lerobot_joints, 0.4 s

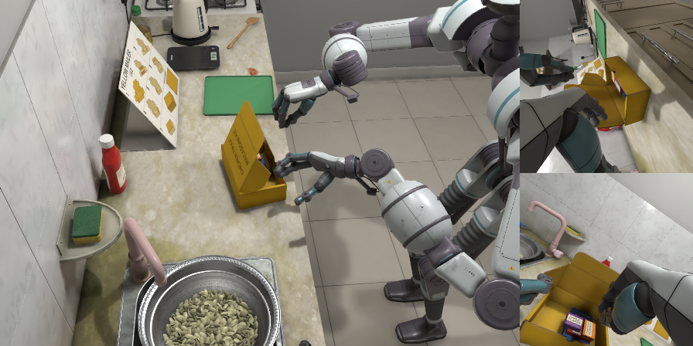R joints 73 41 -59 133 17 -92 66, 648 -61 1109, 37 2 -93, 93 6 37, 0, tips 21 50 153, 31 65 155, 6 63 154. L joints 46 51 -46 135 4 -55 -20, 652 149 1049, 87 30 -39, -33 94 -1, 96, tips 21 2 153, 30 -115 154, 5 -115 155. Torso joints 515. Base. Camera 842 1146 2112, -7 -70 -71, -100 9 1
{"right_j1.pos": 72.8, "right_j2.pos": 40.8, "right_j3.pos": -59.5, "right_j4.pos": 132.9, "right_j5.pos": 16.8, "right_j6.pos": -91.6, "right_j7.pos": 66.0, "right_grip.pos": 0, "right_thumb_x.pos": 21.0, "right_thumb_y.pos": 50.0, "right_thumb_z.pos": 152.8, "right_index_x.pos": 30.5, "right_index_y.pos": 64.6, "right_index_z.pos": 154.5, "right_middle_x.pos": 6.1, "right_middle_y.pos": 62.9, "right_middle_z.pos": 153.7, "left_j1.pos": 45.8, "left_j2.pos": 51.3, "left_j3.pos": -45.7, "left_j4.pos": 134.7, "left_j5.pos": 4.1, "left_j6.pos": -54.9, "left_j7.pos": -20.4, "left_grip.pos": 81, "left_thumb_x.pos": 20.9, "left_thumb_y.pos": 1.5, "left_thumb_z.pos": 152.8, "left_index_x.pos": 30.1, "left_index_y.pos": -114.7, "left_index_z.pos": 154.4, "left_middle_x.pos": 5.4, "left_middle_y.pos": -115.1, "left_middle_z.pos": 154.6, "t1.pos": 514.9, "forward.pos": 0.0, "left.pos": 0.0, "turn_left.pos": 0.0}

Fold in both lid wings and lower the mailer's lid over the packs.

{"right_j1.pos": 72.7, "right_j2.pos": 40.8, "right_j3.pos": -59.6, "right_j4.pos": 132.8, "right_j5.pos": 16.8, "right_j6.pos": -91.4, "right_j7.pos": 66.1, "right_grip.pos": 0, "right_thumb_x.pos": 21.1, "right_thumb_y.pos": 53.0, "right_thumb_z.pos": 151.8, "right_index_x.pos": 30.2, "right_index_y.pos": 61.9, "right_index_z.pos": 153.5, "right_middle_x.pos": 6.2, "right_middle_y.pos": 63.2, "right_middle_z.pos": 153.4, "left_j1.pos": 58.1, "left_j2.pos": 47.2, "left_j3.pos": -46.3, "left_j4.pos": 129.2, "left_j5.pos": 22.1, "left_j6.pos": -71.7, "left_j7.pos": -22.0, "left_grip.pos": 86, "left_thumb_x.pos": 20.9, "left_thumb_y.pos": 3.3, "left_thumb_z.pos": 152.8, "left_index_x.pos": 30.1, "left_index_y.pos": -119.6, "left_index_z.pos": 154.3, "left_middle_x.pos": 5.4, "left_middle_y.pos": -118.6, "left_middle_z.pos": 154.5, "t1.pos": 515.8, "forward.pos": -0.1, "left.pos": 0.0, "turn_left.pos": 0.0}
